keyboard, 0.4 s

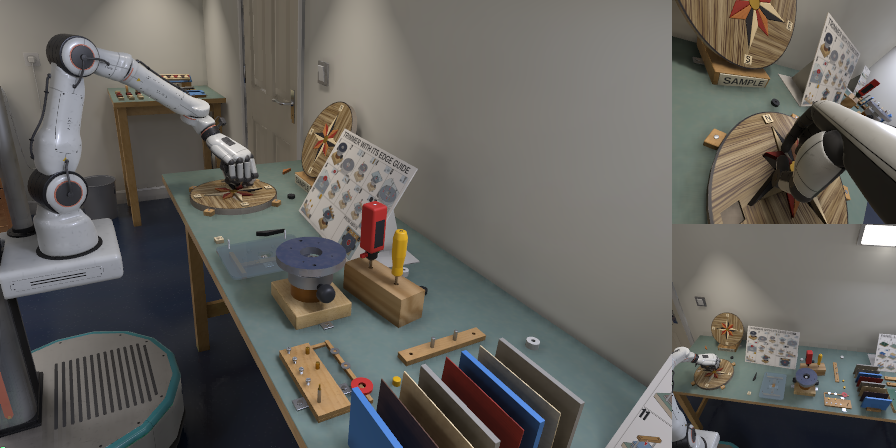R -301 585 1571, 9 100 -1, 89 -8 -44, 0, tips 24 50 154, 26 79 157, 9 62 99, -14 58 89, -30 57 80. Base. Camera 1434, 2 41 91, 100 -4 0

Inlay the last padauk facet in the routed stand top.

> r3 w1
